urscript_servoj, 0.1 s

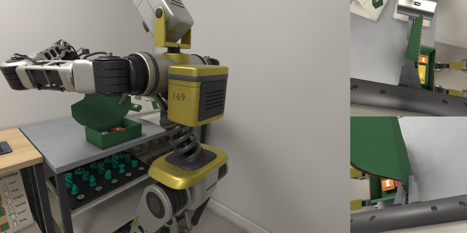R joints 83 38 -86 77 -61 66 -59, 524 -90 963, -4 64 -77, 100 1 -4, 3. L joints 87 31 -71 78 -69 77 -44, 523 42 1074, 0 -64 -76, -100 0 -1, 0. Torso joints 410. Base. Camera -428 494 1217, 65 -71 -29, -73 -68 3
servoj([1.4466, 0.6604, -1.5050, 1.3416, -1.0587, 1.1599, -1.0300]) # right
rq_move(249) # right
servoj([1.5147, 0.5438, -1.2421, 1.3649, -1.2046, 1.3366, -0.7643]) # left
rq_move(255) # left
set_torso([0.410])
set_base([0.000, 0.000, 0.0000])

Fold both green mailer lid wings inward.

servoj([1.4475, 0.6576, -1.5050, 1.3305, -1.0546, 1.1621, -1.0174]) # right
rq_move(255) # right
servoj([1.4951, 0.6040, -1.2766, 1.4906, -1.2006, 1.2798, -0.7203]) # left
set_torso([0.409])
set_base([0.000, 0.000, 0.0001])
